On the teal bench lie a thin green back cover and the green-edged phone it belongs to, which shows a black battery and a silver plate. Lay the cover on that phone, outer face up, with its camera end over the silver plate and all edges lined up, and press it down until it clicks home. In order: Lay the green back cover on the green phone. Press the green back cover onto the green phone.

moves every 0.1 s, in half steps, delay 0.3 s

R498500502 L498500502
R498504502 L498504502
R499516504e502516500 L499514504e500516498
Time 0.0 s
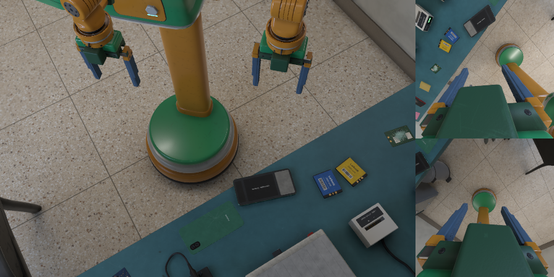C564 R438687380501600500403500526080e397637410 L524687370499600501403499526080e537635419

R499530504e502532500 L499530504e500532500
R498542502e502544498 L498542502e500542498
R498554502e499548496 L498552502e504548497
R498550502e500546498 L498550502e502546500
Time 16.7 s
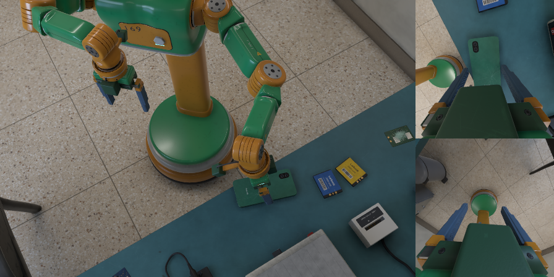C564 R438714380501600501403500526080e397664410 L519748337519598505519501402078e520698383

L498510502
L498510502
hold
L499508504
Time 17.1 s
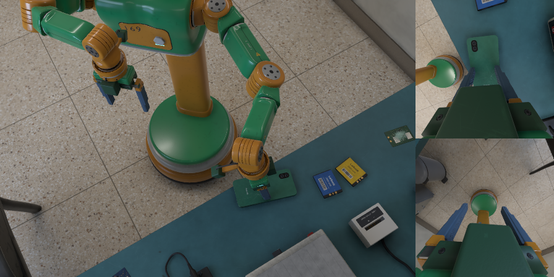C564 R438714380501600501403500526080e397664410 L518749337519598505519501402046e519699383

hold
hold
L501498504
L501486504
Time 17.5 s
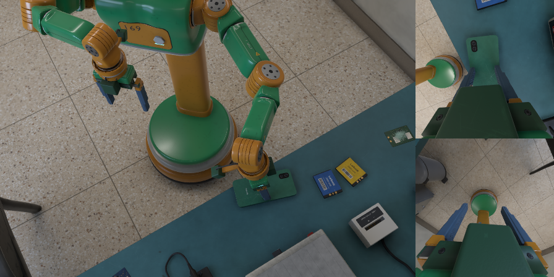C564 R438714380501600501403500526080e397664410 L518749337519598504519500402046e519699383

L499462504
L497438505500500500534
L497428507
L499432506
L499450504
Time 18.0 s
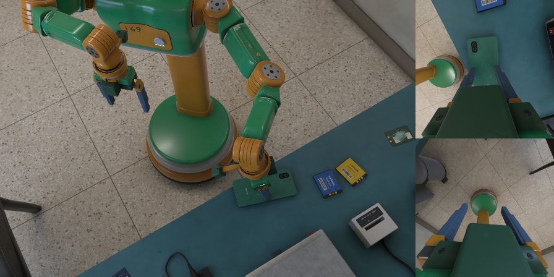C564 R438715380500600501403500526080e397664410 L518746336519598505519501402046e519697383

L498468502
L498484502
hold
L499498504
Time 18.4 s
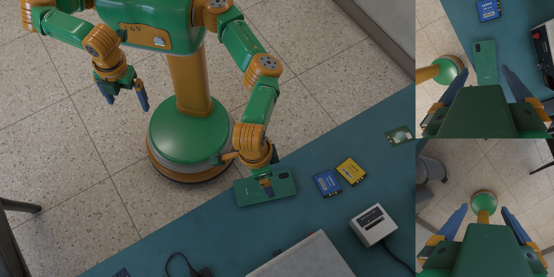C564 R438714380501600501403500526080e397664410 L518732337519598505519501402080e517689382

hold
hold
hold
hold
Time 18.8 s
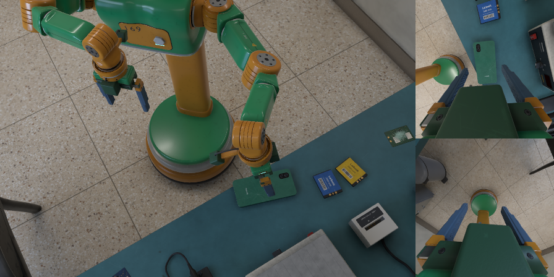C564 R438714380501600501403500526080e397664410 L518730337519598505519501402080e516687382

hold
hold
hold
hold
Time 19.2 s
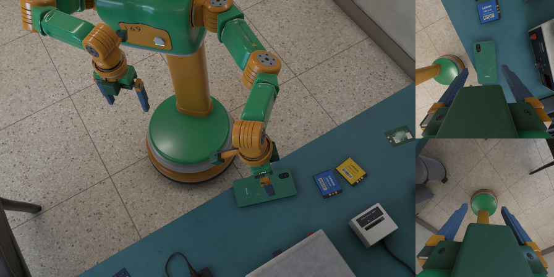C564 R438714380501600501403500526080e397664410 L518730337519598505519501402080e516687382

hold
hold
hold
hold
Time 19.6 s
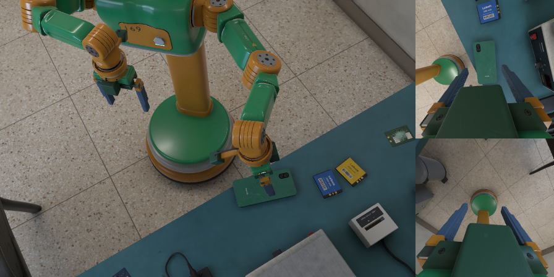C564 R438714380501600501403500526080e397664410 L518730337519598505519501402080e516687382

done
